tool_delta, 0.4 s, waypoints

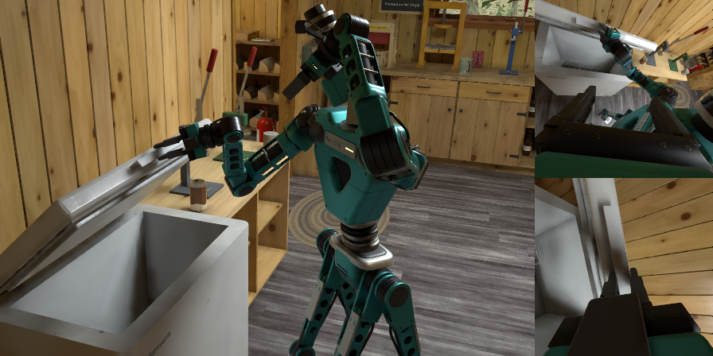R -293 506 1541, -95 30 -5, -31 -95 11, 24. L 82 277 1391, -48 67 56, 51 -31 80, 94. Camera 1663, 0 35 94, 100 -1 0

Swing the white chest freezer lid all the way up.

R480583548503497500494 L501499501500500500500
